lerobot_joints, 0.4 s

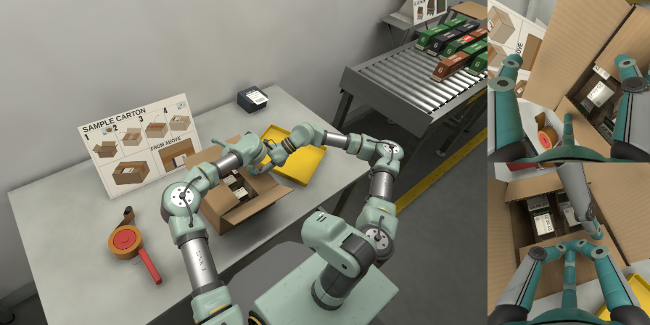R joints 92 66 -91 105 -73 58 -119, 513 -217 144, 25 72 -64, 71 -59 -38, 0, tips 0 -5 146, 7 4 146, -4 5 146. L joints 104 -7 -94 78 -145 100 -65, 596 -138 177, 62 -1 -79, -41 -86 -31, 142, tips 0 82 147, 71 -41 147, -72 -43 146. Torso joints 243. Base. Camera -24 304 1015, 51 -44 -74, -61 -79 6
{"right_j1.pos": 91.8, "right_j2.pos": 66.1, "right_j3.pos": -90.5, "right_j4.pos": 105.4, "right_j5.pos": -73.3, "right_j6.pos": 58.3, "right_j7.pos": -118.7, "right_grip.pos": 0, "right_thumb_x.pos": 0.0, "right_thumb_y.pos": -4.8, "right_thumb_z.pos": 145.9, "right_index_x.pos": 6.9, "right_index_y.pos": 3.8, "right_index_z.pos": 146.3, "right_middle_x.pos": -3.8, "right_middle_y.pos": 5.0, "right_middle_z.pos": 146.3, "left_j1.pos": 103.7, "left_j2.pos": -7.3, "left_j3.pos": -94.3, "left_j4.pos": 77.7, "left_j5.pos": -144.7, "left_j6.pos": 100.4, "left_j7.pos": -64.7, "left_grip.pos": 100, "left_thumb_x.pos": 0.0, "left_thumb_y.pos": 82.0, "left_thumb_z.pos": 146.6, "left_index_x.pos": 71.1, "left_index_y.pos": -41.0, "left_index_z.pos": 146.5, "left_middle_x.pos": -71.9, "left_middle_y.pos": -43.2, "left_middle_z.pos": 146.1, "t1.pos": 243.0, "forward.pos": 0.0, "left.pos": 0.0, "turn_left.pos": 0.0}

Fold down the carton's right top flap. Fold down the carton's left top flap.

{"right_j1.pos": 91.4, "right_j2.pos": 66.1, "right_j3.pos": -90.6, "right_j4.pos": 105.2, "right_j5.pos": -73.0, "right_j6.pos": 58.0, "right_j7.pos": -119.0, "right_grip.pos": 0, "right_thumb_x.pos": 0.0, "right_thumb_y.pos": -3.7, "right_thumb_z.pos": 144.9, "right_index_x.pos": 4.7, "right_index_y.pos": 1.6, "right_index_z.pos": 144.2, "right_middle_x.pos": -0.9, "right_middle_y.pos": 2.5, "right_middle_z.pos": 144.4, "left_j1.pos": 102.2, "left_j2.pos": -8.3, "left_j3.pos": -94.9, "left_j4.pos": 76.9, "left_j5.pos": -145.5, "left_j6.pos": 99.5, "left_j7.pos": -63.4, "left_grip.pos": 100, "left_thumb_x.pos": 0.0, "left_thumb_y.pos": 82.0, "left_thumb_z.pos": 146.6, "left_index_x.pos": 71.1, "left_index_y.pos": -41.1, "left_index_z.pos": 146.5, "left_middle_x.pos": -66.4, "left_middle_y.pos": -34.7, "left_middle_z.pos": 149.2, "t1.pos": 242.9, "forward.pos": 0.0, "left.pos": 0.1, "turn_left.pos": 0.0}
